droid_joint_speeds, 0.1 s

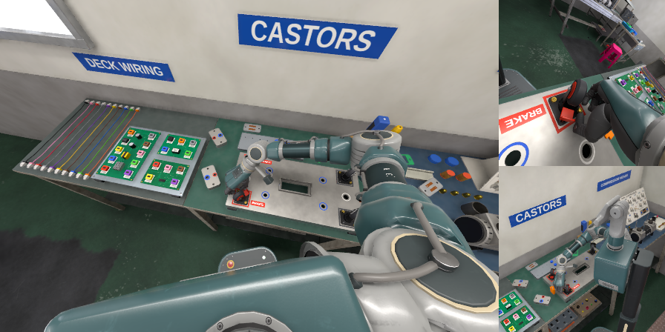R joints 60 39 -97 96 100 -46 -62, 389 -6 50, -8 1 -100, -27 96 3, 9, tips 17 30 107, 18 64 108, 6 44 74, -10 40 66, -21 39 59. Torso joints 794. Base. Head -10 60. Camera 126 -9 718, 49 -9 -87, -17 -98 0

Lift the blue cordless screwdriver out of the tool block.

[0.23, 0.10, -0.01, 0.26, 0.03, -0.08, 0.21, 0.90, 0.000, 0.000, 0.000, 0.000, 0.000, 0.000, 0.000, 0.000, 0.000, 0.000, 0.000, 0.000, 0.000, 0.000, 0.000, -0.005, 0.000, 0.000, 0.00, 0.00, 0.00]
